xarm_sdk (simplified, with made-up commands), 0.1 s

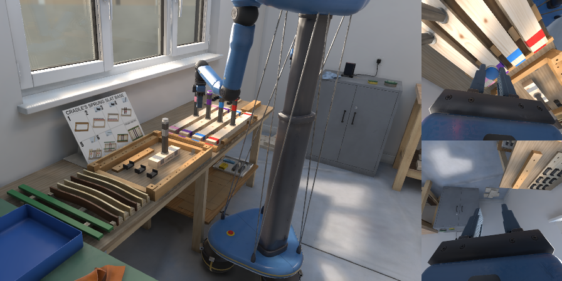R 386 -473 402, 44 -38 -81, 65 76 0, 44. L 454 193 191, 1 1 -100, -91 41 -1, 28. Base. Camera -1101 1129 790, 76 -51 -41, -53 -85 7
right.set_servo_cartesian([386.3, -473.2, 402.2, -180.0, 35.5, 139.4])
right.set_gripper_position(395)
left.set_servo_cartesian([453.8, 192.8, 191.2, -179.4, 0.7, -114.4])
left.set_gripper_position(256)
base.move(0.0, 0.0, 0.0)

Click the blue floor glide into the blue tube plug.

right.set_servo_cartesian([386.6, -473.2, 402.1, -180.0, 35.5, 139.4])
left.set_servo_cartesian([467.9, 142.7, 211.0, -178.7, 0.7, -134.9])
left.set_gripper_position(0)
base.move(0.0, 0.1, 0.0)
